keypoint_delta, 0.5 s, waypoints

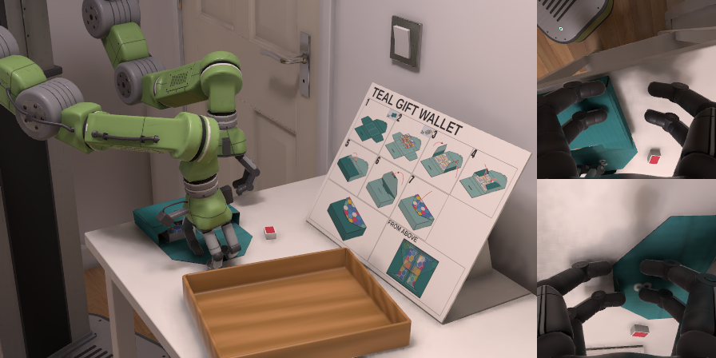R -105 745 1323, 10 99 13, -53 -6 84, 29, tips 18 -23 131, 18 22 131, -18 22 131, -18 -9 124. L -98 719 1549, -1 100 -1, 97 1 24, 44, tips 18 30 131, 18 -30 131, -18 -30 130, -18 30 131. Base. Camera 747, 0 41 91, 100 1 0

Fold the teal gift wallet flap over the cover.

R492498499506499499503498507t500500500i500500500m500500500r500485508 L498508499498500503507501505t500499499i500502501m500489505r500500500 B500500500
